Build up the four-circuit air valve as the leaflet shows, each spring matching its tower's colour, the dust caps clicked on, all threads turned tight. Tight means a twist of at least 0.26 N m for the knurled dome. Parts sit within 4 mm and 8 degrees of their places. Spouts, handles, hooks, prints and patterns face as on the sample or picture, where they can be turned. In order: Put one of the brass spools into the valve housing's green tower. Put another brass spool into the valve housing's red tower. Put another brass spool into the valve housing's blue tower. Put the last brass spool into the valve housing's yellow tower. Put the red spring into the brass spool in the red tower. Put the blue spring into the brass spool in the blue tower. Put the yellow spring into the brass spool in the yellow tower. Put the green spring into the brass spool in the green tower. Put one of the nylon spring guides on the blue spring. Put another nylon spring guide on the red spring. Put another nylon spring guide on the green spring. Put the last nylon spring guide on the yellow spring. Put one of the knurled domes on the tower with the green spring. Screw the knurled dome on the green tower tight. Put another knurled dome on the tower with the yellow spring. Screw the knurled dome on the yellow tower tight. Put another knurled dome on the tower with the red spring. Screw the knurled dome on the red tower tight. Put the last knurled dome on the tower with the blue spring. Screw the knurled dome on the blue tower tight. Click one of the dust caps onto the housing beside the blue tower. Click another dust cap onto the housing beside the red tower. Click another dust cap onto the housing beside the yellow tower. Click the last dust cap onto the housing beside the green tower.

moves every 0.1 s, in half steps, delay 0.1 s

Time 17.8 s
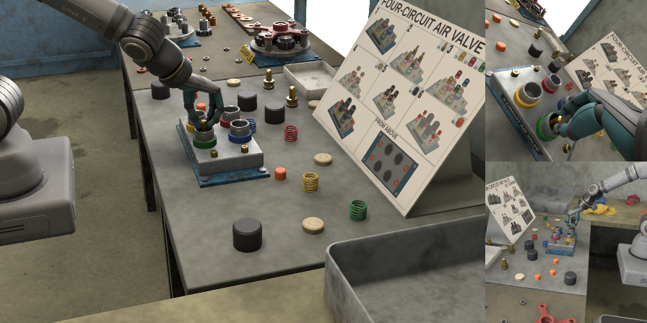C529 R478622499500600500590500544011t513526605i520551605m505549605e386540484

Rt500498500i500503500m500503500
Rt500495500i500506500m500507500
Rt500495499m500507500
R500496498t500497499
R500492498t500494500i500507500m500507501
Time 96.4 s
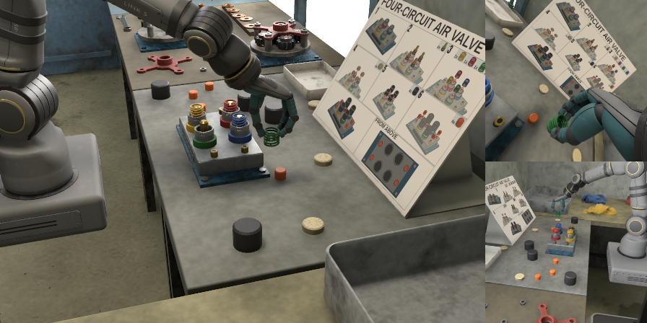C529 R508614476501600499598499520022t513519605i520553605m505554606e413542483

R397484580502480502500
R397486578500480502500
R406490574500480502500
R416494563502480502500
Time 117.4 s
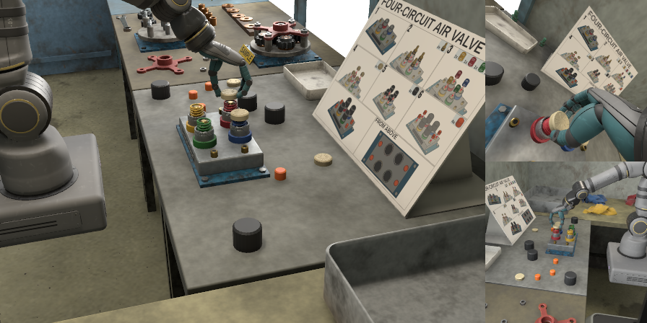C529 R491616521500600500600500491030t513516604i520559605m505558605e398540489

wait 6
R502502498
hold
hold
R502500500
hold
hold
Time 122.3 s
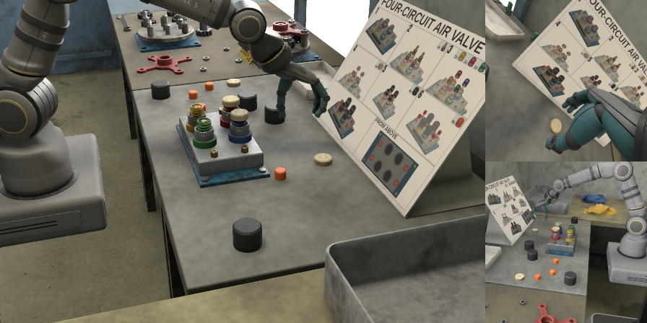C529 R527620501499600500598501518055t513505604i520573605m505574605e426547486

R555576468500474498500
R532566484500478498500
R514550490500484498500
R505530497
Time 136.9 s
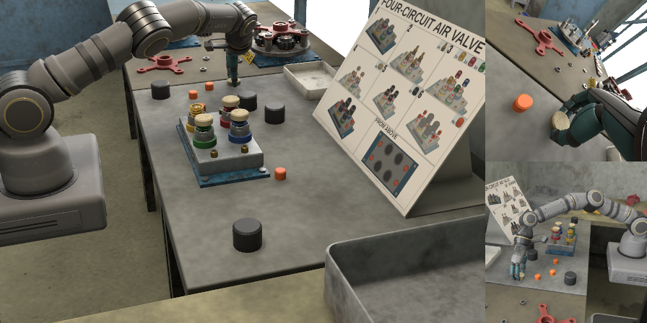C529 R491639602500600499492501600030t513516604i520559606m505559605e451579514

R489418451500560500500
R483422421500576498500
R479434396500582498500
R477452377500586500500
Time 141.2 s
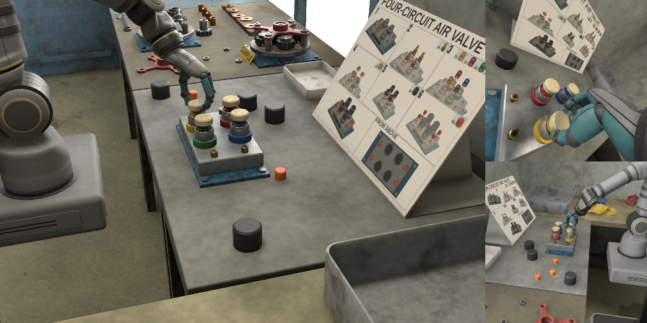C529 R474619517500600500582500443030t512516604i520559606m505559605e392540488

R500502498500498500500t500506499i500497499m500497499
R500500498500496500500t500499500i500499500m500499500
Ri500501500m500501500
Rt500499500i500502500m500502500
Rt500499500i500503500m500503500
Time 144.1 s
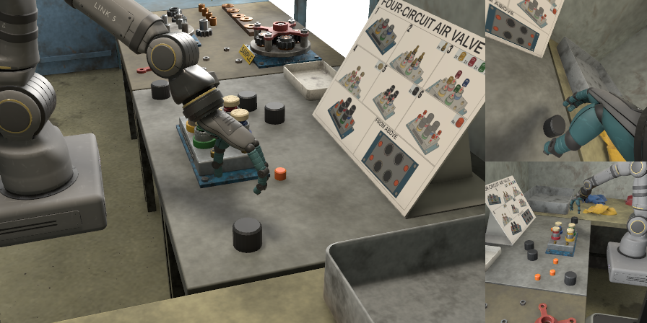C529 R496620438500600500583501444066t512500604i520579606m505578605e407541483

R513550456500502500500
R507540477
R503526493
R502514498
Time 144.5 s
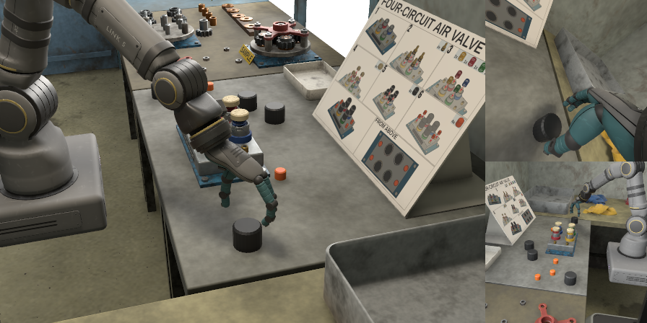C529 R498628430499600500582501443066t512500604i520579606m505578605e417543481

hold
hold
R500500500
R500500500
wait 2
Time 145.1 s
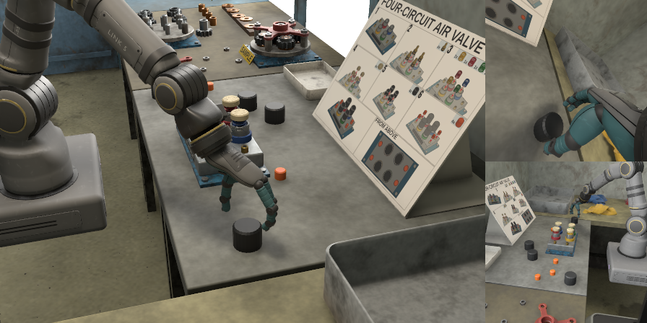C529 R498629430500600500582500443066t512500604i520579606m505578605e418544480

R500510500t501505500i500497500m500495500
R500522500
R500532500t500505500i500497500m500495500
R502532500t500505500i500497500m500495500
R502526500t500505500i500497500m500495500
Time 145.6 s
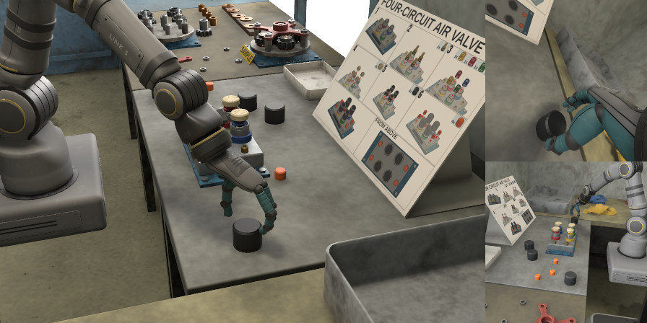C529 R498632430500600500582501443058t513504604i520576606m505574605e420544480

R502518500t500505500i500497500m500495500
Rt500505500i500497500m500495500
R500504500t500505500i500497500m500495500
Rt500504500i500496500m500495500
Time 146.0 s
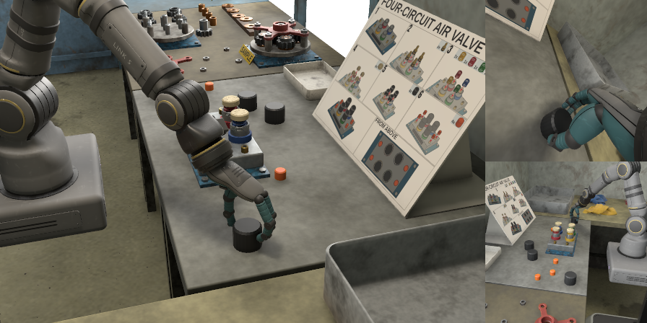C529 R498636430500600500582501443047t513510604i520572606m505568606e421545479

Rt500499500i500496500m500499500
Ri500496500
Ri500495500
Ri500494500
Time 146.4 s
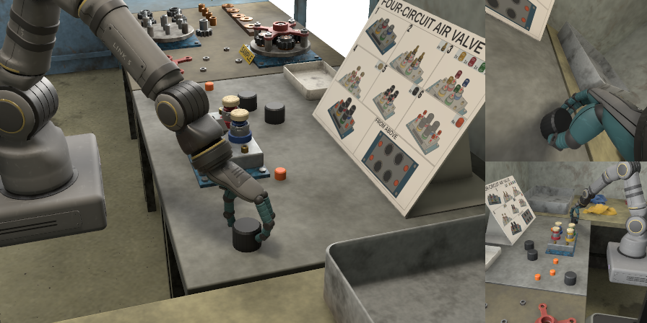C529 R498636430500600500582501443044t513510604i520567606m505566606e421545479

Ri500494500
Rt500502500i500498499m500499499
Rt500508500i499497499m500496499
R500498500t501514499i499495499m500494499
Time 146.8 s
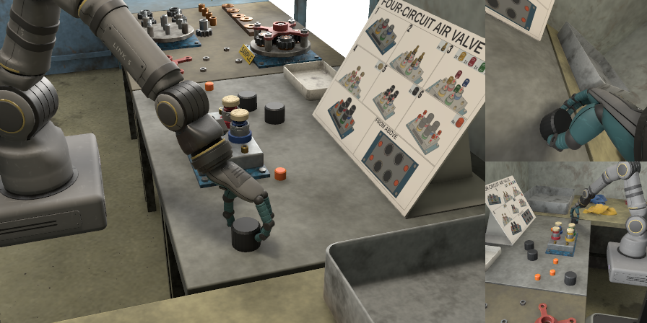C529 R498636430500600500582501443042t513509604i520563605m505565605e421545479

R500496500t501516498i499493499m500494499
R500494500
R502492500t501512498m500493498
R502492500t500510499i499494499m500494499
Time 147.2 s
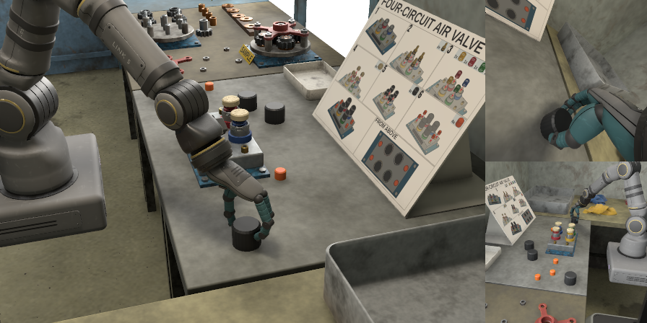C529 R498635430500600500582501443040t513511605i520563605m505564605e421545479

R502494500498500500500
Rm500495499
hold
hold
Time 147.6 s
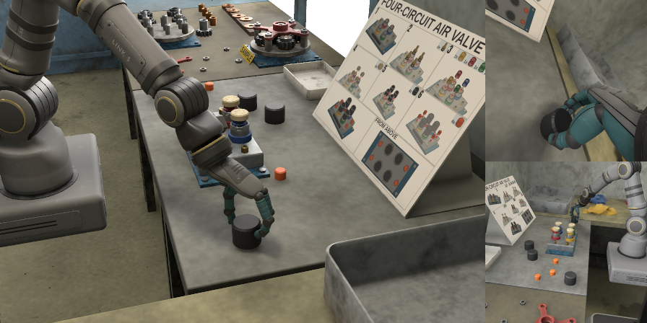C529 R498634430500600500582500443040t513511605i520563605m505564605e421544480

B499500500
B490500500
B477499500
B467499500
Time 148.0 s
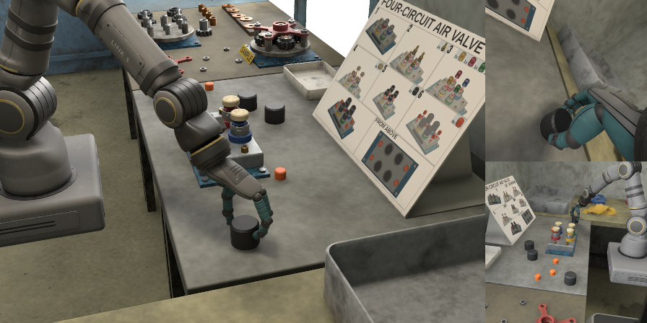C529 R496635430500600499582500443040t513511605i520563605m505564605e419544479

B468499501
B479499501
hold
hold
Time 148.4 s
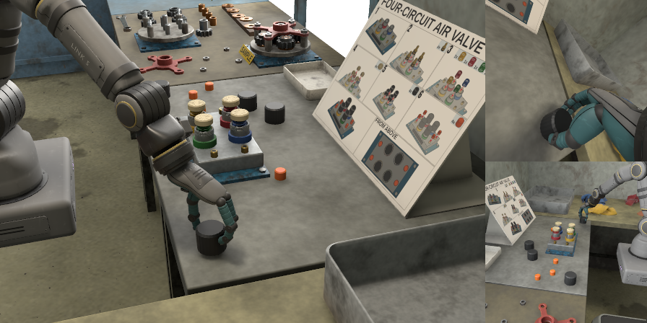C529 R484634426500600500582500443040t513511605i520563605m505564605e408544476

hold
hold
hold
hold
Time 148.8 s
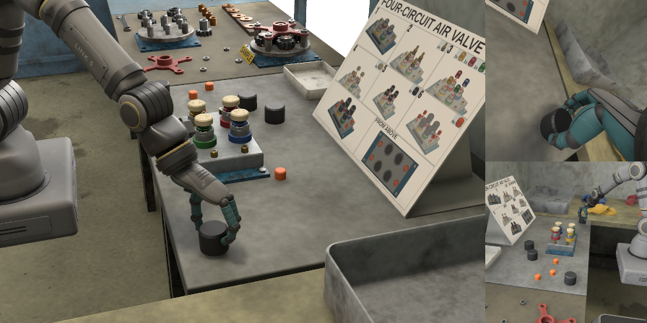C529 R485634427500600500582500443040t513511605i520563605m505564605e408544476

R502498500500498500500
R500492500500490500500
R500484502500478500500
R499464506500460500500
R499444514500446500500
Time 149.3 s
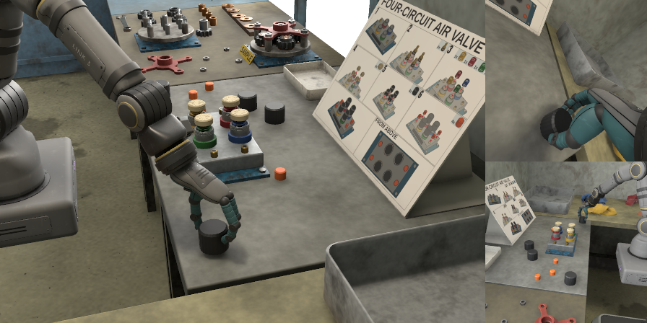C529 R485633427500600500585500447040t513511605i520563605m505564605e406544474

R497424534500438500500
R497416558500434500500t501513498i500493499m500494498
R493424586500434500500t501514498m500493498
R492438606500434500500t501515498
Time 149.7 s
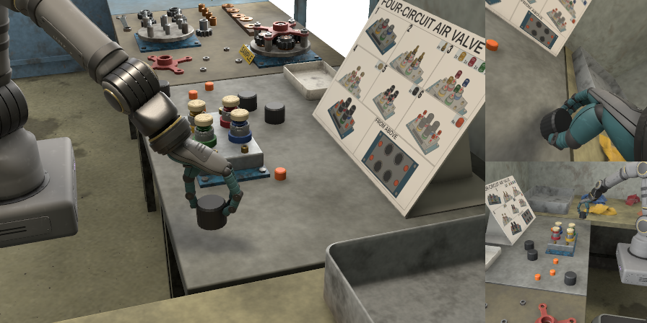C529 R485622432500600499597500478040t513511604i520563605m505564605e399542473

R489456620500434500500i499493499m500493498
R487470628502434500500
R487478630502432500500
R487480632502432502500
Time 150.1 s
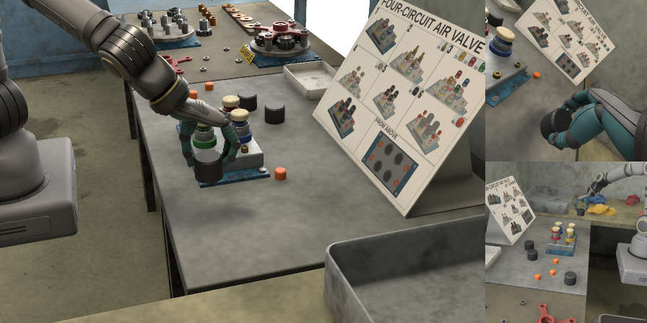C529 R483614450500600499599500516039t513511604i521563605m505564605e392540478

R487480632502434502500
R487482630502434502500
R487482628500434500500
R487484622500434500500
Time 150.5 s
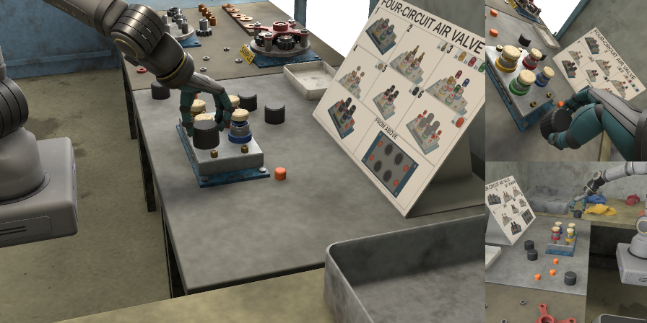C529 R481610473500600500585500553039t513511604i521563605m505564605e390540481

R489488610502434500500
R490492596502436500500
R494500572502446500500t502513498i499494499m500494498
R496504552502458500500t502511499m500495499
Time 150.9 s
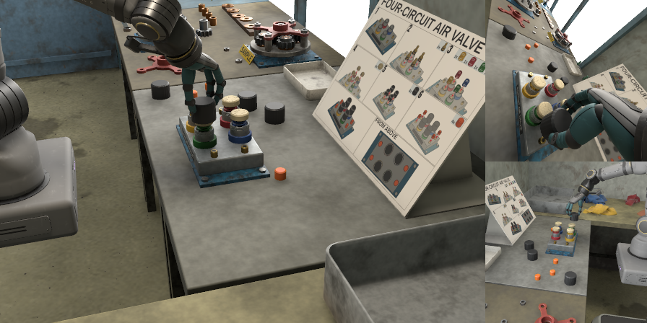C529 R479608492500600500559500581039t513511604i521563605m505564605e391540481

R498506530500474500500i499495499
R499506516
Rt500511499
hold
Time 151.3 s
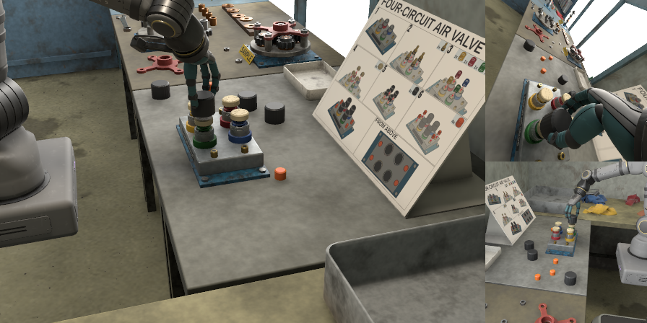C529 R478609499501600500542500591040t514511604i520563605m505564605e395541481

hold
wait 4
R502502498
hold
hold
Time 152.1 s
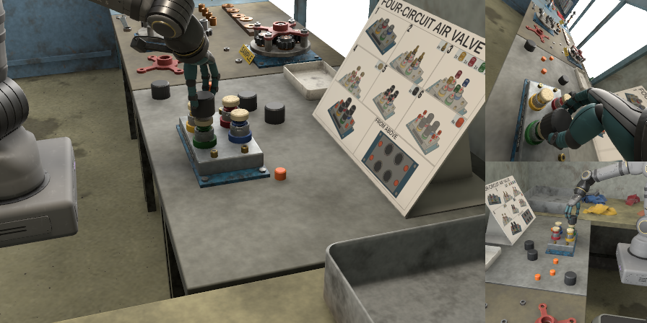C529 R478609499500600500542500591040t513511604i520563605m505564605e395541481

hold
Re502500509
hold
R500500500
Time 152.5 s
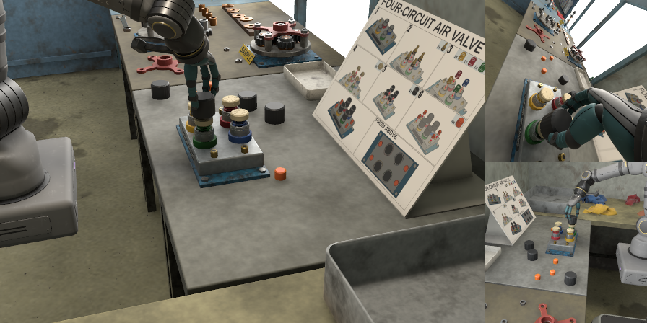C529 R478609499500600500542500591040t513511604i520563605m505564605e395541481

hold
hold
hold
hold
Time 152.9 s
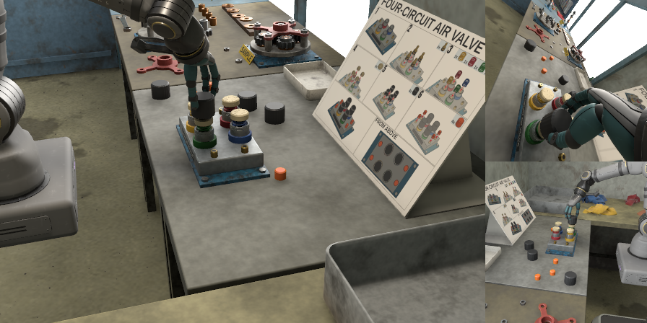C529 R478609499500600500542500591040t513511604i520563605m505564605e395541482

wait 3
R502500500
R502504502t499511499
R501508504
R500510502
R500512500
R502512500
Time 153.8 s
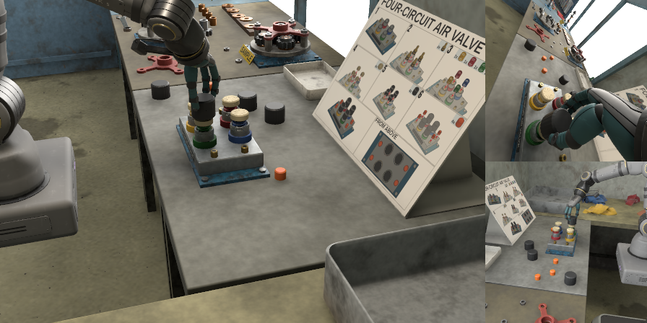C529 R478610500500600500542500591040t512511604i520563605m505564605e395541482

R502514500
R502514500
R500514498
R500514498
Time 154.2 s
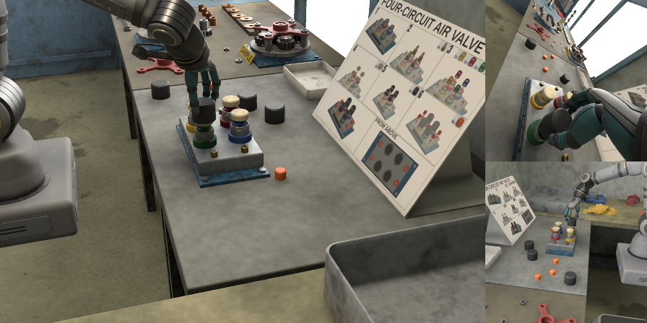C529 R478613500500600500542500591040t512511604i520563605m505564605e396541482

R500512498
R502512500
R502512500
R502514500t502511499i499495500
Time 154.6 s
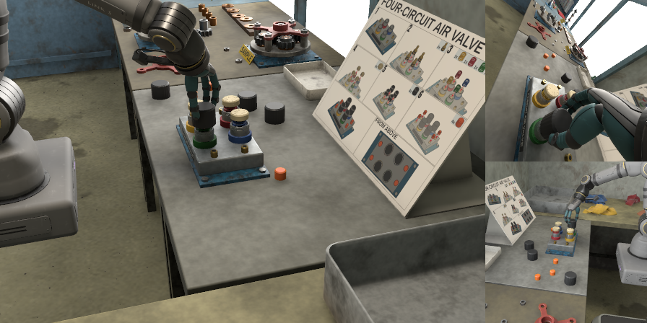C529 R478615500500600500542500591040t512511604i520563605m505564605e397541482

R500514500
R500514498
R500512498
hold
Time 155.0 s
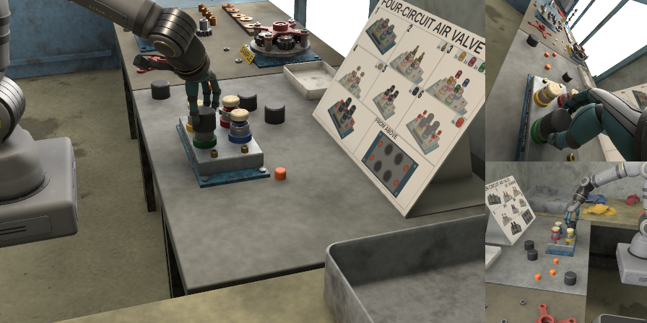C529 R478617500501600500542500591040t513511605i520563606m505564605e398541482

R502504500t500512498i500494499m500494498
Rt500514498
Rt500515498i499493499m500493498
hold
R502504500500502500500t500518497i499492498m500492498
R502504500500514500500t501521497i499491499m500491498
R502504500500534500500
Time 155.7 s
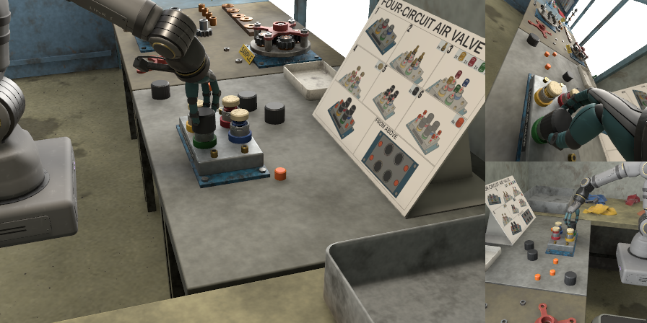C529 R478618500501600500542500591039t513511604i520562605m505563604e398541482

R502504498500568500500
R502504498500596500500t501521496i498491498
R502504498500606500500
R502504498500604500500
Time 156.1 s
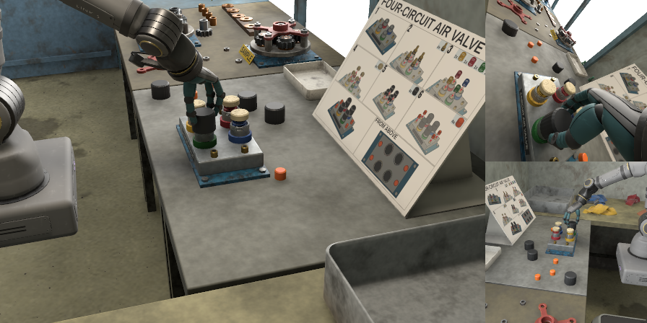C529 R478618500500600499569500573039t512511604i521562606m505563605e391540482

R502504498500598500500
R502502498500592498500
R502504500500588498500
R502504500500588500500
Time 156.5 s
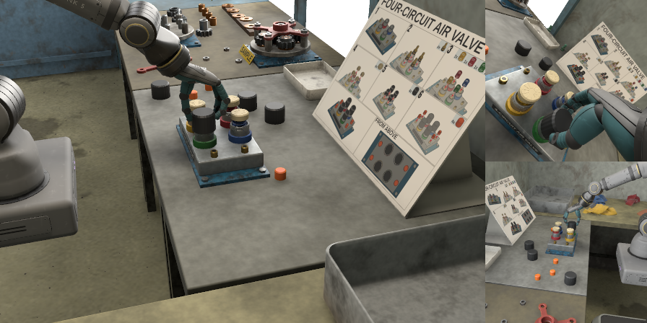C529 R478618499499600499597501523039t512512604i520563606m505564605e382540483

R502504500500594500500t503520496m500490497
R502504498500602500500
R503504496498614498500
R503504496498622498500t505519497i499489498
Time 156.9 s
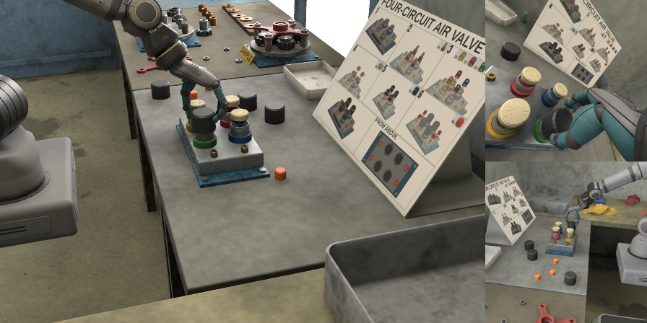C529 R478618499498600500595502470039t511512604i520563606m505564605e383540487

R502502498498626498500
R502502498498628498500
R502502498498628500500e627536484
R500504500498630500500
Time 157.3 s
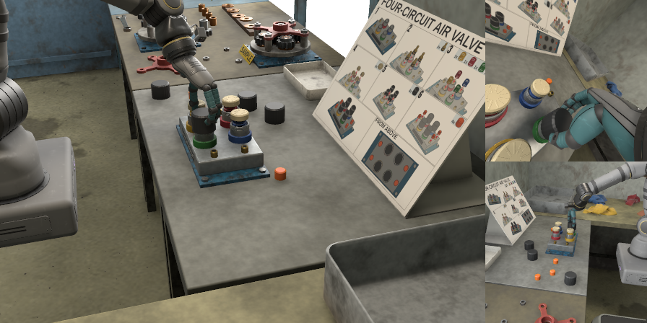C529 R478618499499600501552501415039t512512604i521563605m505564604e399541485

R500504500498630502500
R500504500498626502500
R500504500500604502500
R502502500500578500500
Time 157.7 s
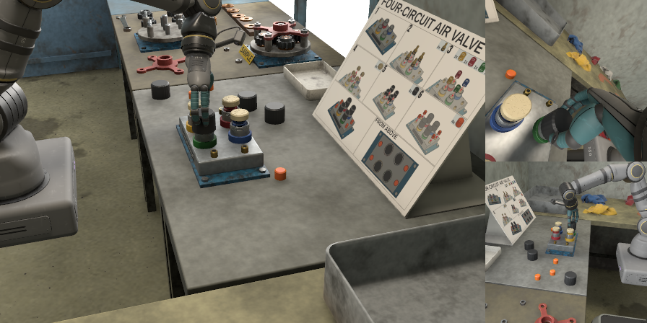C529 R478618499500600501480501402039t512512604i521563605m505564604e417549484

R502502500500546500500
hold
hold
hold
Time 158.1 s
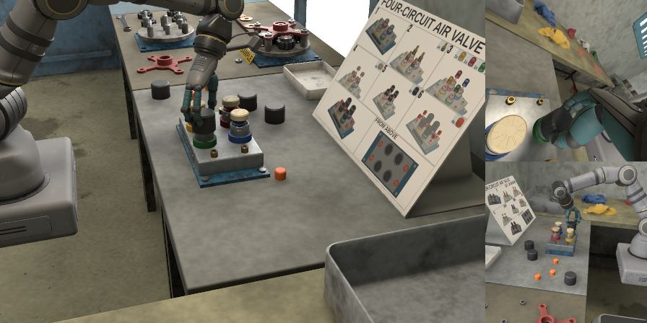C529 R478618499500600501448500414039t512512604i521563605m505564604e423553485

R502502500500502500500
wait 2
R502500500500500500500
Rt505520496m500490498
hold
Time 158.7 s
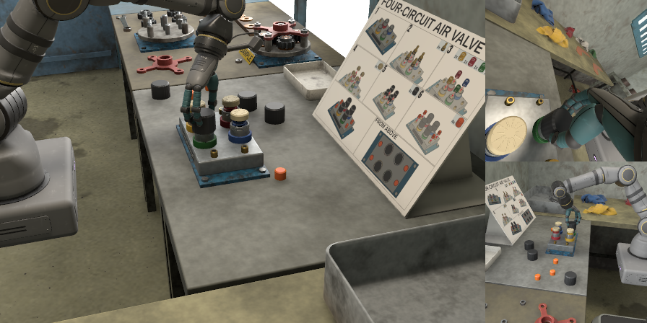C529 R478618499499600501447500415039t512512604i521563605m505564604e423553485

hold
R502502500500498500500t502513499i498493499m500493499
R504504501500494500500t500503500i500498500m500498500
R504504501500488500500t499499500i500501500m500501500
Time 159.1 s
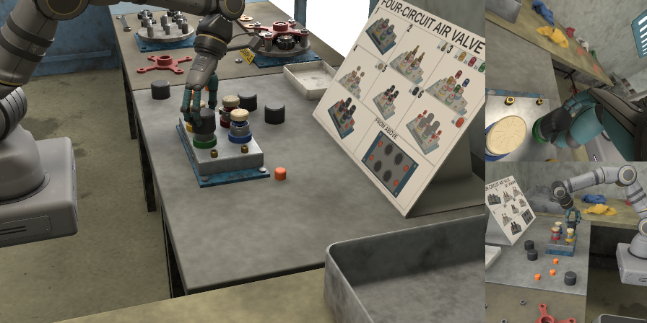C529 R478618499499600501448500415039t513511604i520563606m505564605e423553485

R504502501500478500500t500499500m500501500
R504502501500460500500t500498500i500502500m500502500
R502502500500436500500t500498500i500502500m500502500
R502500500500406500500t500494500i500508500m500507500
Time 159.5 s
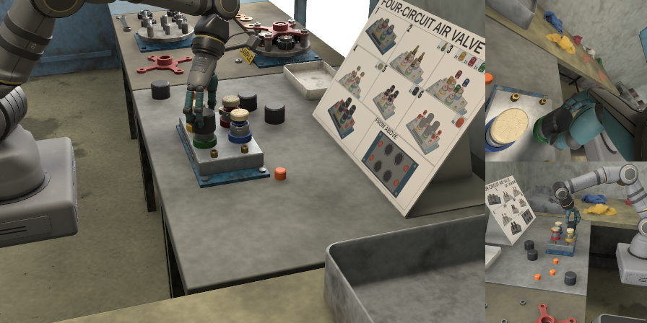C529 R478618499499600501462500407044t513509605i521566606m505567605e422552485

R502498500500382498500t500496500i500509499m501507500
R502496500500368500500t500498500i499505500m501504500
R500496500500362500500i499501500
R500498500498360500500
